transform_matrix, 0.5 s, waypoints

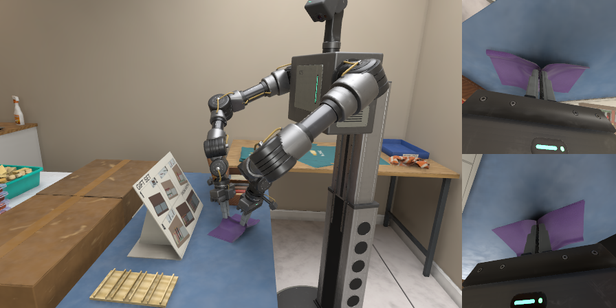R 438 -34 41, -11 14 -98, -77 -64 0, 3. L 378 38 42, 20 -24 -95, 77 64 0, 5. Base. Camera 649 1074 622, -20 -94 -27, -98 20 1
right matrix: 0.634 -0.765 -0.114 0.438 -0.752 -0.644 0.141 -0.034 -0.181 -0.004 -0.984 0.041; gripper: 0.003
left matrix: -0.610 0.766 0.203 0.378 0.726 0.643 -0.243 0.038 -0.317 0.000 -0.949 0.042; gripper: 0.005
base: 0.000 0.000 0.000

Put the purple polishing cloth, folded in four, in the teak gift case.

right matrix: 0.631 -0.767 -0.115 0.438 -0.754 -0.642 0.138 -0.034 -0.180 0.000 -0.984 0.098; gripper: 0.005
left matrix: -0.621 0.756 0.207 0.379 0.718 0.655 -0.236 0.038 -0.314 0.002 -0.949 0.098; gripper: 0.000
base: 0.000 0.000 0.001
